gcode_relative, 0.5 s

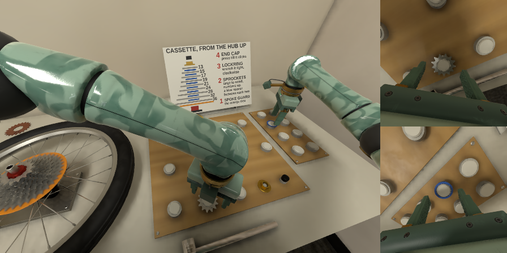R 573 -500 53, 0 1 -100, 87 -50 0, 60. L 336 -107 50, 0 1 -100, -64 -77 -1, 74. Base. Head -14 43. Camera 205 -21 442, 71 -18 -68, -25 -97 0

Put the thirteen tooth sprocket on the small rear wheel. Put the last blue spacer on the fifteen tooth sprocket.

T1 G91 G1 X0.5 Y0.6 Z-24.2 A0.0 B-0.4 C0.0 S35.6
T2 G91 G1 X-0.8 Y-0.4 Z-24.0 A-0.3 B-0.1 C0.7 S47.7
